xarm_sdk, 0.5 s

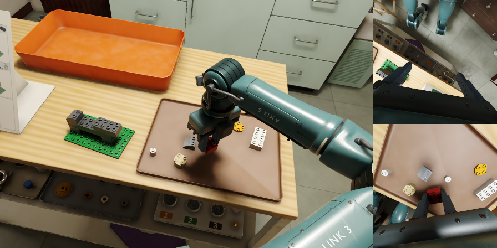R 404 -363 63, 0 0 -100, 40 -92 0, 30. L 332 119 217, 0 0 -100, 0 100 0, 110. Base. Camera 57 -202 589, 61 -17 -78, -19 -98 7
right.set_servo_cartesian([403.9, -363.0, 62.7, 179.8, -0.2, 23.4])
right.set_gripper_position(235)
left.set_servo_cartesian([331.6, 118.9, 217.2, -180.0, 0.0, -179.9])
left.set_gripper_position(850)
base.move(0.0, 0.0, 0.0)

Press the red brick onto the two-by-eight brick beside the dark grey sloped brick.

right.set_servo_cartesian([445.3, -265.1, 93.3, 179.6, 0.0, 36.1])
right.set_gripper_position(3)
left.set_servo_cartesian([331.8, 119.1, 217.1, -180.0, 0.0, -179.9])
base.move(-0.1, 0.0, 0.0)
